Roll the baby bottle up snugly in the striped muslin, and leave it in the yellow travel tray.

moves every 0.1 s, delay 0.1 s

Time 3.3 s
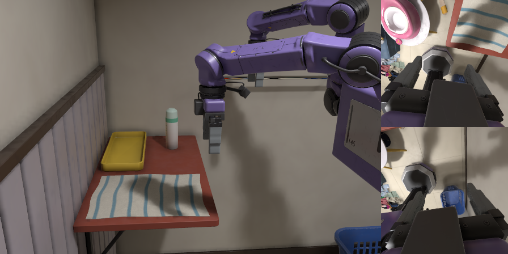C518 R558567580500600500490500599094e610503514 L510587466500600500490500599094e583524425

hold
L503500498500502500500
L507501494500506500500
L512502489500512500500
L517504484500517500500
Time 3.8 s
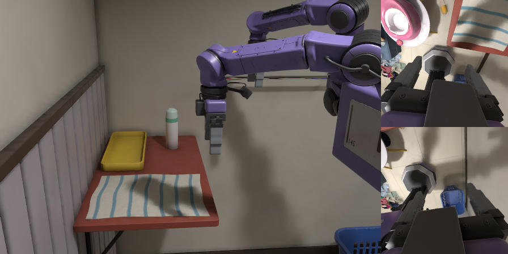C518 R558568580500600500490500599094e609503514 L512587465500600500497500600094e584522423

L520504481500520500500
L522505480500520500500
L523505480500521500500
L523504481500521499500
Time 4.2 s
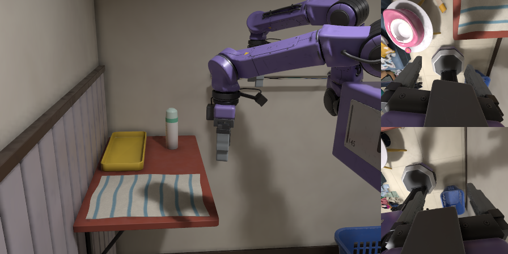C518 R558567580500600500490500599094e609503514 L520589458499600500523500597094e589516413

L523504481500521499500
L522504481500521499500
L522505480500521500500
L522505480500521500500e511497470
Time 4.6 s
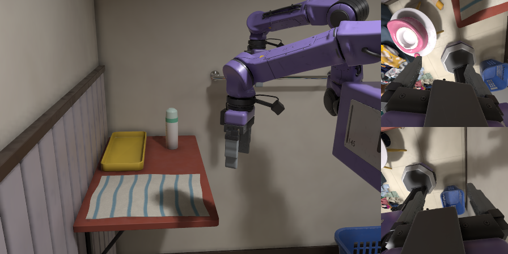C518 R558568580500600500490500599094e609503514 L528591451500600500548500588094e594513403

L522505480500521500500e510499469
L522505481500521499500
L522504481500521499500
L522504480499521500500
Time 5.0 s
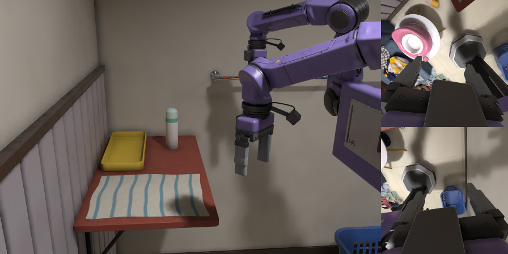C518 R558567580500600500490500599094e609503514 L537593443500600501570500571094e598513392

L522505480499520500500
L522505480500521500500
L522505481500521499500
L522505480500521499500
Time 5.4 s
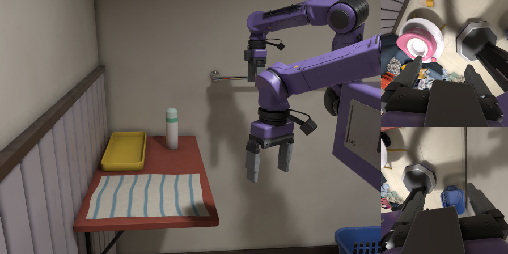C518 R558567580500600500490500599094e609503514 L545595436500600501587500550094e604514381

L522505480499520500500e513510471
L522504481499520500500
L519504484500518500500
L515503487500514499500
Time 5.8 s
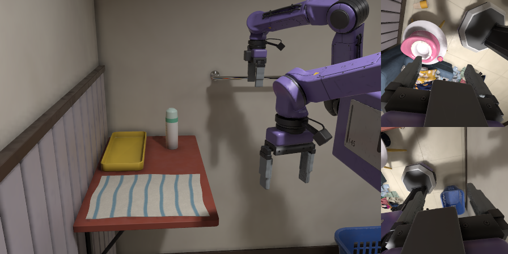C518 R558567580500600500490500599094e609503514 L553596429499600500597500526094e609518371

L509502492500509499500
hold
hold
hold
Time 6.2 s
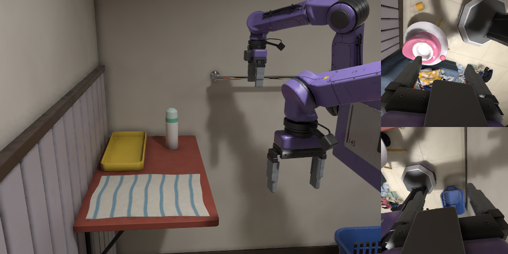C518 R558567580500600500490500599094e609503514 L555597427500600500598500518094e610519368

hold
hold
R500501499500500499500
R501504497500498497500
R501510494501496492500e495501502
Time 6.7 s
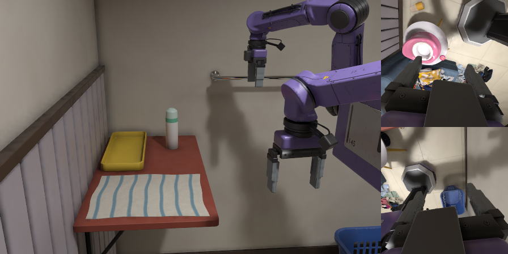C518 R558568579501600500489500599094e609503514 L555597427500600500598500518094e610519368

R502517489501493485500e492501504
R504523485502490479500e487502506
R505527483503486474500e483503506
R506529481506483470500e480504507
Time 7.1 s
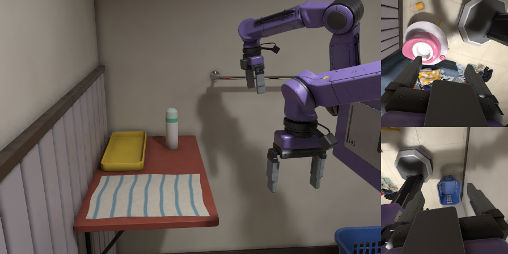C518 R560576574525597504477502597094e605503515 L555597427500600500598500518094e610519368

R506528481508479467500e478505508
R504527481510475466500e476507508
R499524482512471467500e474509509
R492521481514468469500e474510509
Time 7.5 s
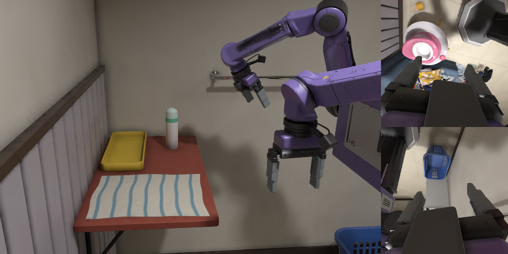C518 R561586567558576529450505586094e596506518 L555597427500600500598500518094e610519368

R484518480515465473500e474510509
R476516476515462478500e475511509
R469515471514460484500e477511509
R464515465511460490500e479512509
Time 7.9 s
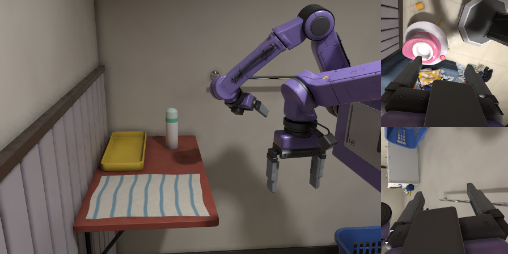C518 R553592559554548569418511556094e587510521 L555597427500600500598500518094e610519368

R461513460508461495500e481511509
R461511455506463499500e483511509
R463508452503465503500e485510509
R467506452500469506500e487509508
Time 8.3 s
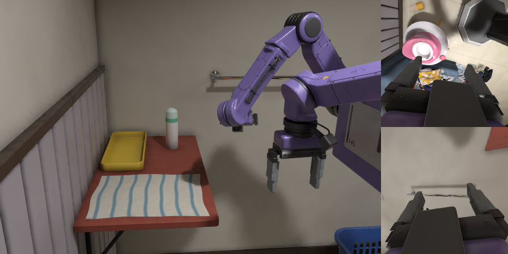C518 R539596543516540590401511512094e580514524 L555597427500600500598500518094e610519368

R473502455498474507500e489507508
R479500461498480507500e491506506
R485499470498485506500e494505505
R490499480498490504500e496503503
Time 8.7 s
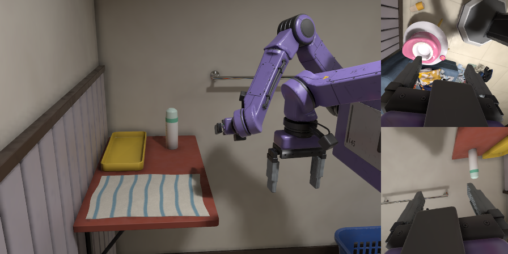C518 R530597527486541590401502484094e577517526 L555597427500600500598500518094e610519368

R495499490e498501503
hold
hold
hold
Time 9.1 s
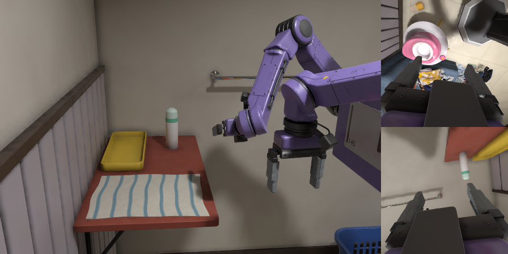C518 R529596525481542589402500479094e576517527 L555597427500600500598500518094e610519368

B500500497
B501500491
B503500481
B505500471
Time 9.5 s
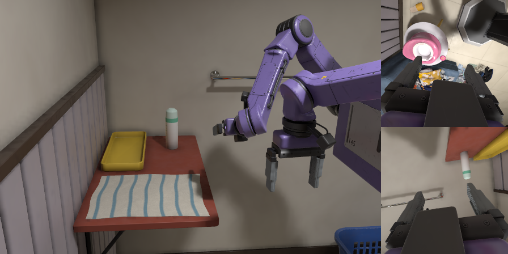C518 R530596528484542589402500482094e577517528 L554597429500600500599500516094e607519369

B506500461
R500501502 B507500453
L500500501 B508500445
B509499438
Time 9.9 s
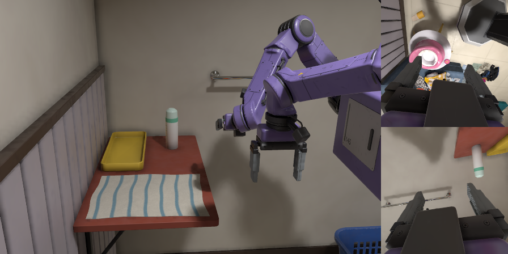C518 R535596543496542591400501495094e582517537 L545597442500600500600500502094e590519375

B510499431
R500500501 B511499427
L500500501 B511499423
B511499420
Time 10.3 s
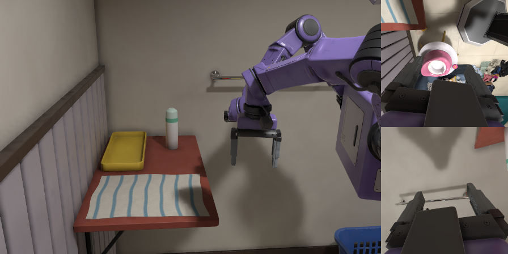C518 R548597566515542589401501517094e592517550 L536597465501600500598500481094e566519390

B512499418
B513499417
L500500501 B512499417
B512499418
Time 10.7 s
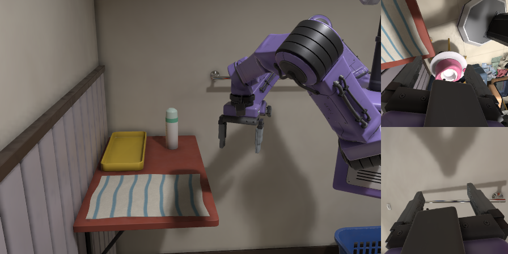C518 R568597587537542583408501540094e607517561 L532597493501600500591499458094e543519413

B512499421
B511499425
B510499430
B509499436
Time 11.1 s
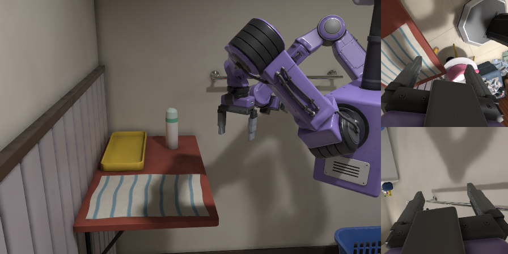C518 R590597603554542573420501560094e623517568 L534597518500600500579499439094e527519438

B509499443
L500500499 B507499450
B506499458
B505499467
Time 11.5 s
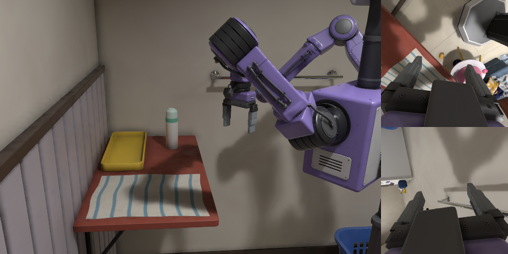C518 R607597610565542563430501571094e634517571 L539597535500600500569499427094e519519457

R499499499 L500499498 B504499476
B502500486
R498500499 B501500496
B502500506
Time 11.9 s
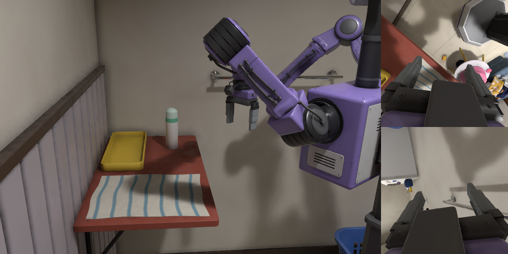C518 R613597612568542560433501574094e637517572 L541597540500600500565500424094e517519463

B505500517
L499500500 B509500529
L498501500 B513500539
R498500501 B516500549
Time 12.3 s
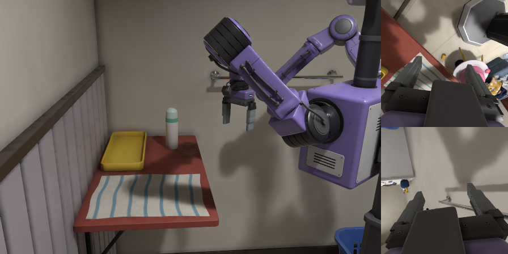C518 R601596613563542565428500569094e629517575 L535597536500600500570500429094e517519457

R498500500 B518501558
L499500499 B521501566
B523501571
B525501577
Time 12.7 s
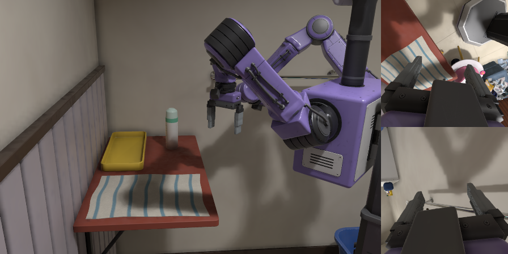C518 R573596612550542575417500556094e607517580 L521597525500600500582500442094e518519444

R499500500 L500500500 B526502582
B527502586
B527502586
B527502584
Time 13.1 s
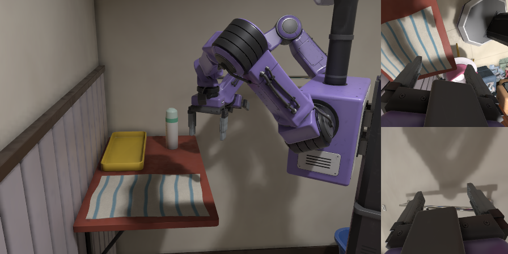C518 R536597604531542585406501534094e577517580 L507597506500600500593500463094e523519427

R500500500500499501500 B526502583
B525502579
B524502574
R501499499 B522502567
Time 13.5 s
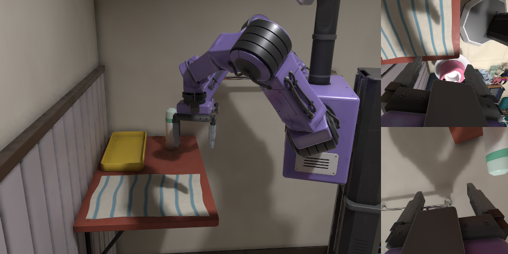C518 R504597587510543590401500511094e549517574 L498597486500600500599500486094e531519413

B520502560
B517501550
R501500501 B514501540
R501500502 B510501530
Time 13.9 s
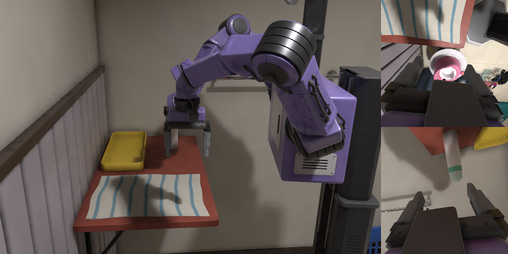C518 R485597572496542590400500496094e532517566 L494597471501600500600499501094e538519404

R502500502500501500500 B506501520
B503501508
R502499501 L501499502
hold
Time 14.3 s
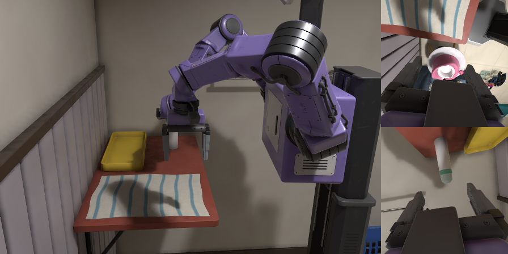C518 R481596568494542590400500493094e528517564 L494597468500600500600500505094e540519402

hold
hold
hold
R499507509 L500505499 B500500500
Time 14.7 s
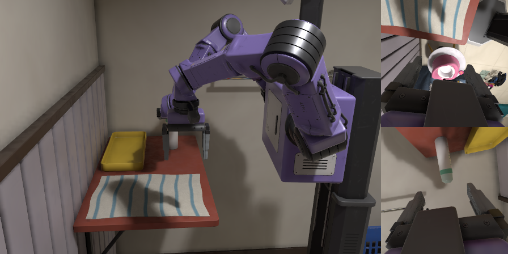C518 R481596569494542590400500493094e528517564 L493597468500600500600500505094e540519402

R498516521 L500511498
R496526534 L500519497
R495532542500499500500e486517530 L500523497
R495535546e486520534 L500525496500499500500
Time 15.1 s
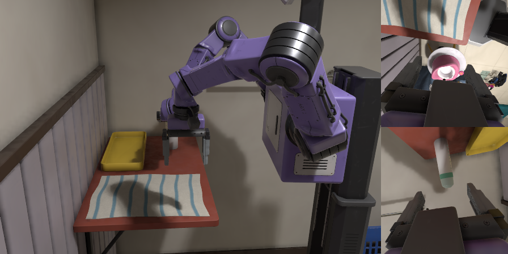C518 R480604579494542590400500493094e524521571 L493603467500600500600499505094e538520402

R496535546e487522534 L500524496
R496530539 L500521496
R497523529500499500500 L500515497
R498512516 L501509498
